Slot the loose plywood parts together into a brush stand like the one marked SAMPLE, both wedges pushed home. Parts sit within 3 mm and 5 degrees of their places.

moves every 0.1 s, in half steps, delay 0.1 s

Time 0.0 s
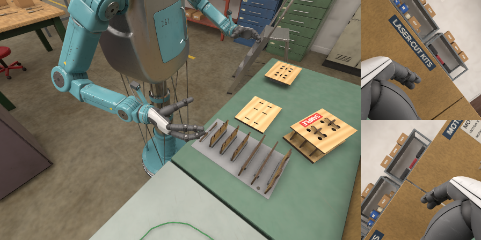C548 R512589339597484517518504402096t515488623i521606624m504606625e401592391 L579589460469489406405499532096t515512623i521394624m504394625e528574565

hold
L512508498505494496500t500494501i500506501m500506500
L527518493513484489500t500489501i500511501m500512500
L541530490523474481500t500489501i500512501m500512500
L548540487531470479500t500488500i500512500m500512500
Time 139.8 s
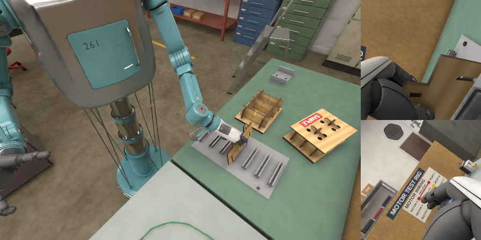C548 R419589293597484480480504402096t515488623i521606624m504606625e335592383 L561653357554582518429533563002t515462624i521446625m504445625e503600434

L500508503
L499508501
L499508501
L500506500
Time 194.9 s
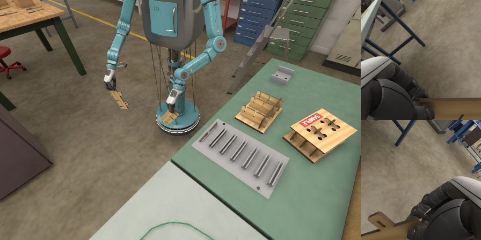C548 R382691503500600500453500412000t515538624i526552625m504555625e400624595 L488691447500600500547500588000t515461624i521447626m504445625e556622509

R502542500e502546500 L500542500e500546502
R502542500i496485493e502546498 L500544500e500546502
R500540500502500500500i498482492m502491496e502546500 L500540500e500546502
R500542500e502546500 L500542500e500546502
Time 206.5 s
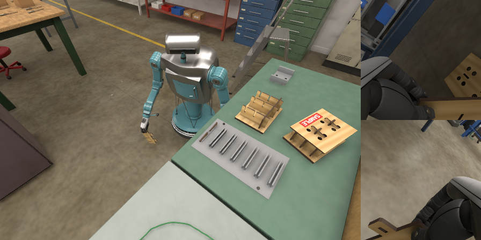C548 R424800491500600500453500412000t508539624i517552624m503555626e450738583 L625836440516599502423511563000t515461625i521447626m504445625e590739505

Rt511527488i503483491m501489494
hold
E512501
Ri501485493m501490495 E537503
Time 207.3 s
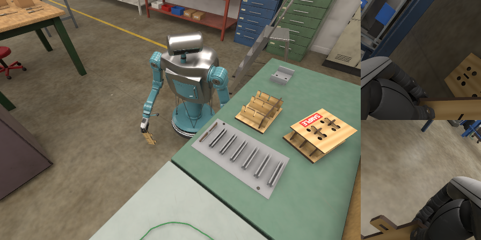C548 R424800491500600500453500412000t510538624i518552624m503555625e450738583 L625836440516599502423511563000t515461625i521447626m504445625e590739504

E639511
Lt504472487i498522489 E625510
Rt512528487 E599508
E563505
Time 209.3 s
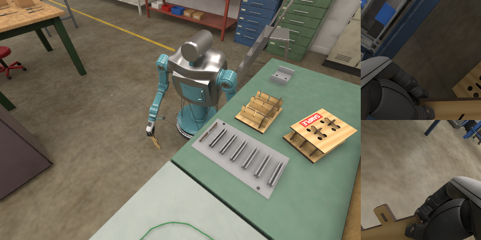C548 R437800482500600500453500412000t519540624i519555625m503552625e463738573 L639836430516599502423511562000t515462625i522448626m504445625e603739495

Ri501479490
hold
Rt498525488i499481491m501493497
hold
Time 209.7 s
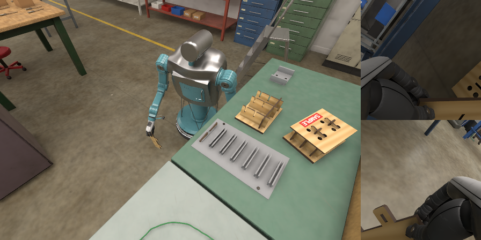C548 R437800482500600500453500412000t518540624i521555625m504553625e462738573 L638836431516599502423511562000t515462625i522448626m504445625e603739495

Rt497526488i497484493m501492496
Rt499527488i494492496m501490494
hold
Rt503526488i496487494m500488493 L500502500
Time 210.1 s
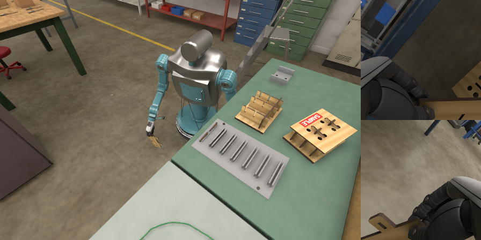C548 R437800482500600500453500412000t514539624i524553625m504556626e462738573 L638836431516599502423511562000t515462625i522448626m504445625e603739495

Rt503524489i497483493 L500510500500498500500
L500516500502496499500
Rt504524489i498481491m502490495 L501520502501496497500
Ri497483492m502490496 L501522502501496497500
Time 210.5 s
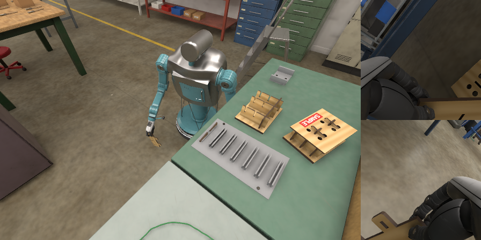C548 R437800482500600500453500412000t514540624i523554625m502555625e463738573 L638838431516599503422511561000t515462625i522448626m504445625e602739493

Ri495486494 L499520503501496497500
Rt505526489i495489495m501488495 L498514501
Ri500482492m502489495 L500506500502498499500t505472487i497522489m501509495
hold
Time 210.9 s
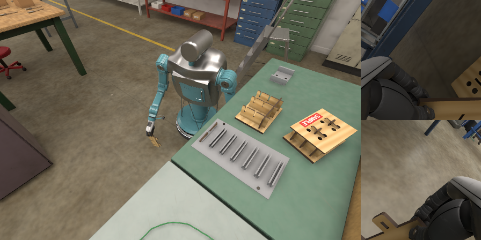C548 R437800482500600500453500412000t513540624i521555625m502555626e463738573 L638842431518598503421512560000t515462625i522448626m504445625e599740488

L500500500
Rt505526488i501480490
L500502500
L501504502
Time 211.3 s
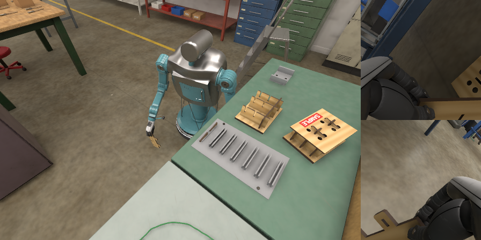C548 R437800482500600500453500412000t515539624i521554625m504554625e463738573 L638842431518598504420512559000t515462625i521448626m504446625e599740487

Ri498484493 L501506502
Ri497486494 L501508502
L501508502498502501500
L502508503
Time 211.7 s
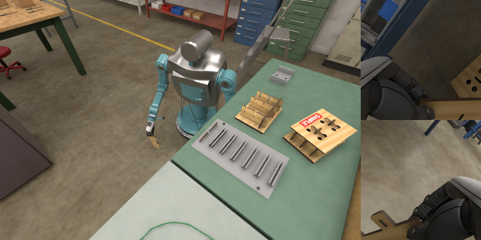C548 R437800482500600500453500412000t516539624i523553625m505554626e463738573 L638843431518598504420512559000t515462625i521448626m504446625e599740485

Ri498484492m500490494 L502508503
L501510502
hold
Ri496485493m501491495 L501502502
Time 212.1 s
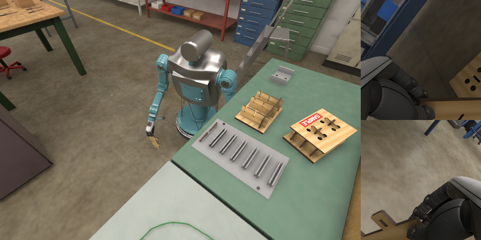C548 R437800482500600500453500412000t516539624i524553625m504554625e463738573 L639845432518598503421512560000t515462625i521448626m504446625e599740483

hold
hold
Ri500481491
L498500501
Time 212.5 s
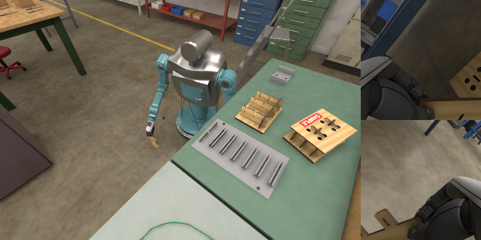C548 R437800482500600500453500412000t515539624i519554625m504554625e463738573 L639845432518598503421512560000t515462625i521448626m504446625e598740482

L495500503
L491502508
Ri502480490 L489500512
L487500513t506471486
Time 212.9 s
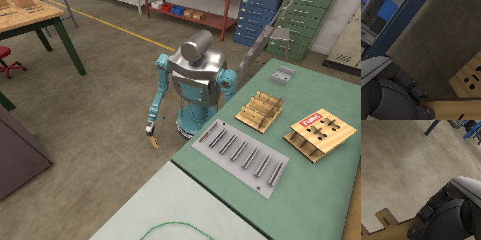C548 R437800482500600500453500412000t515539624i518554625m504553625e463738573 L638845433518598503421512560000t515462625i521448626m504446625e598740483

L488500510
Ri501481491 L489500509
L489500509
L491500508
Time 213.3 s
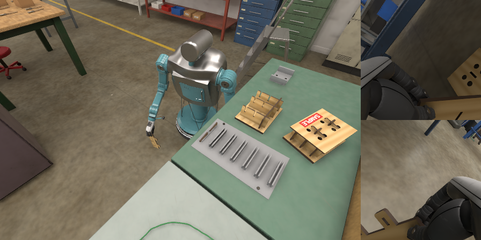C548 R437800482500600500453500412000t515539624i519554625m504553625e463738573 L636845435518598503421512560000t516462625i521447626m504446624e597741487

hold
Lm500507497
Rt502527488i501480490m500492496
hold
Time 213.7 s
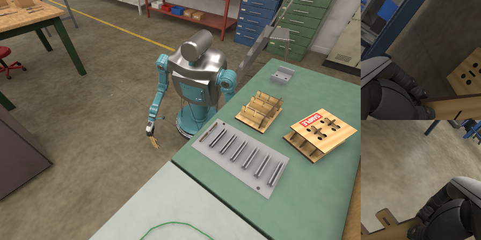C548 R437800482500600500453500412000t515539624i518554625m504553625e463738573 L634845436518598503421512560000t516462625i521447626m504446624e597741489

Ri500481491 L500500500501500502500t506465482i497526486m501510495
Ri497486494 L500500500502500503500t506464480i497527485
L501500497503500505500t506463480
L501500497506500506500
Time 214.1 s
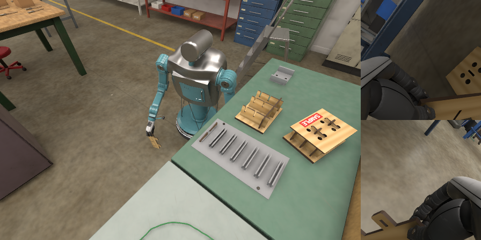C548 R437800482500600500453500412000t515539624i521554625m503554625e463738573 L634845436516599504421511560000t516462624i521447626m505446624e597741489

Rt503526488i499482491m501492496 L501500497506500506500
L502500499506500506500
Ri498484492 L503500498504500507500
Ri493494498m501489495 L502502499504500507500
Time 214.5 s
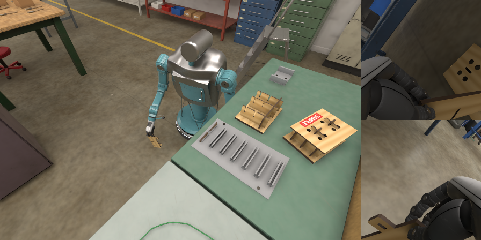C548 R437800482500600500453500412000t513538624i528550624m503556626e463738573 L634845436512599508420505560000t516462625i521448626m505447624e598741489

Rt506528487 L502502499506500506500
Rt507527488i495489496 L501500497506500506500
Rt506525489i497482492
Rt505524489i498479490 L500500500502500503500
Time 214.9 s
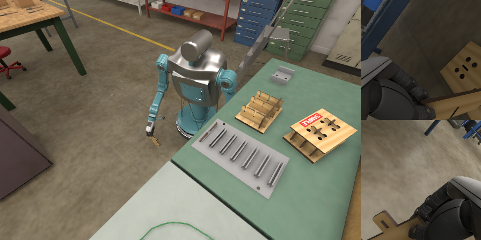C548 R437800482500600500453500412000t514541624i522556626m503556626e463738573 L635846435509599511420501560000t516462625i521448626m505447624e599740488

hold
hold
L498502504
L493504507
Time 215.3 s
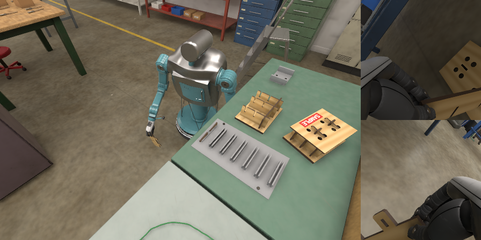C548 R437800482500600500453500412000t515540624i521555626m503555625e463738573 L635845435508599512420499560000t516462625i521448626m505447624e600740488

L489504509
L489504509
L492504510
L491504508t505463480m500507496
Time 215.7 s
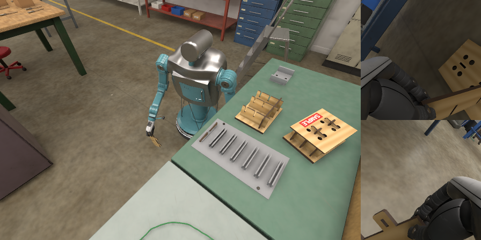C548 R437800482500600500453500412000t515540624i521555626m503555625e463738573 L633846437508599512420499560000t517462625i521447626m505448624e599740489

hold
hold
hold
L495502503
L493504507
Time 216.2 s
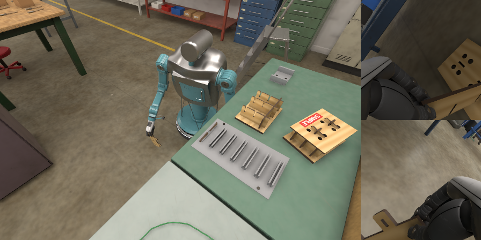C548 R437800482500600500453500412000t515540624i521555626m503555625e463738573 L632846438508599511420500560000t517462625i521447626m504448624e598741490

L492506510
L491506508
L489504509
L489504509
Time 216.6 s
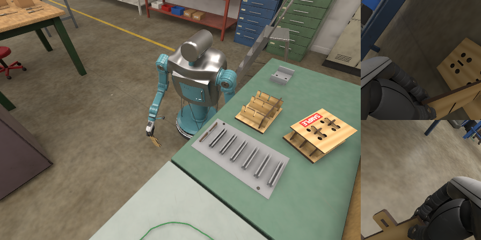C548 R437800482500600500453500412000t515540624i521555626m503555625e463738573 L630847439508599511420500560000t517462625i521447626m504448624e597741491

Lt503463480i497528484m500506497
hold
hold
L496502505
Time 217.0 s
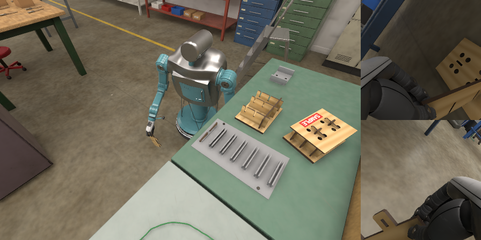C548 R437800482500600500453500412000t515540624i521555626m503555625e463738573 L629847440508599511420500560000t517462625i521447626m504448623e597741492

L491502508
L489502512
L487500513
L485500514
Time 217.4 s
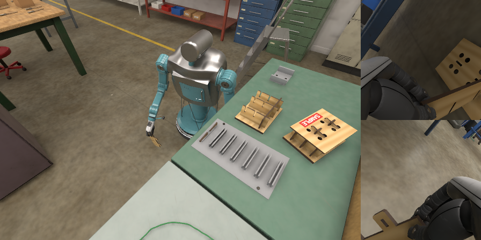C548 R437800482500600500453500412000t515540624i521555626m503555625e463738573 L628847442508599511420500560000t517462625i521447626m504448623e596741493

L486500511
L486502511
L486502511
L487502513t502463480
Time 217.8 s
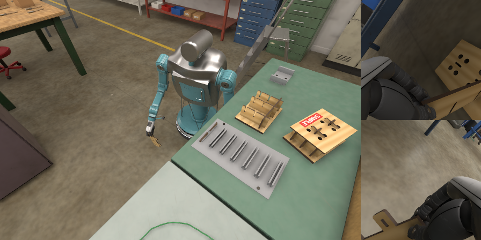C548 R437800482500600500453500412000t515540624i521555626m503555625e463738573 L625847444508599511420500560000t517462625i521447626m504448623e595741497

L487500513
L485500514
L484500512
L489502512
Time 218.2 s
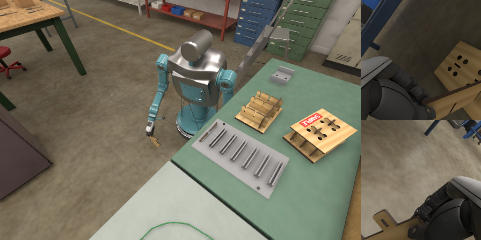C548 R437800482500600500453500412000t515540624i521555626m503555625e463738573 L622847447508599511420500560000t517462625i521447626m504448624e593741500

L491500508
L493500504
hold
hold
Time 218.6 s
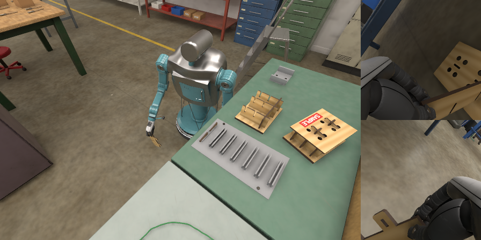C548 R437800482500600500453500412000t515540624i521555626m503555625e463738573 L620847449508599511420500560000t516462625i521447626m504448624e592741502

Rt503524489i498479490
Lt502463480m501505498
B499497500
Ri497481491 B497488500
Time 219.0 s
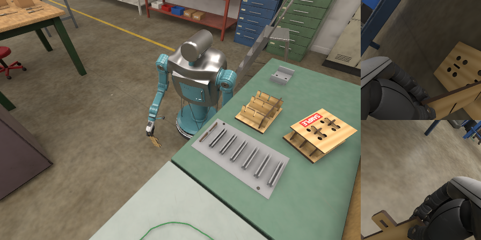C548 R437800482500600500453500412000t515539624i523554626m503555625e463738573 L620847449508599511420499560000t516462625i521447626m504448624e592741502

B494475500
B491462500
B488451500
B486445500
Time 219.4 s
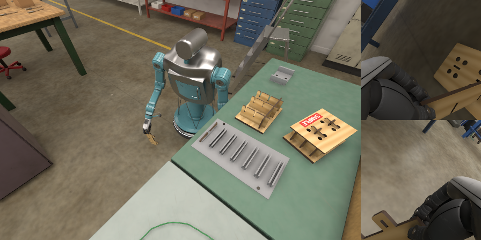C548 R427800490500600500453500412000t515539624i522554625m503555625e455738580 L610847457508599512420499560000t516462625i521447626m504447624e585741508

B485441500
B485441500
B486444500
B488451500
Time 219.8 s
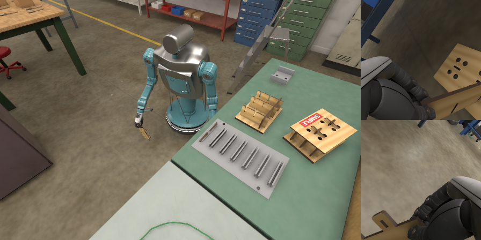C548 R407800508500600500453500412000t515539624i522554625m503555625e436738598 L590847475508599511420500560000t516462625i521447626m504447624e565741526

B490459500
Lt501462480i497528485 B493470500
B496483500
hold
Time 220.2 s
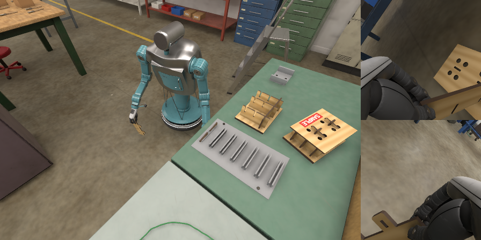C548 R394800520500600499453500412000t515539624i522554625m503555625e421738610 L578847486508599511420500560000t516462625i521447626m504447624e551741539

hold
L500500500 B500500500
B499495500
B497487500
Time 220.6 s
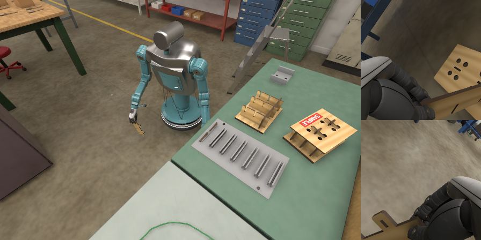C548 R394800520500600500453500412000t515539624i522554625m503555625e420738611 L577847487508599512420499560000t515462625i521447626m504447624e550741540

B495478500
Rt505525489i498480490 B492469500
B490460500
B489453500
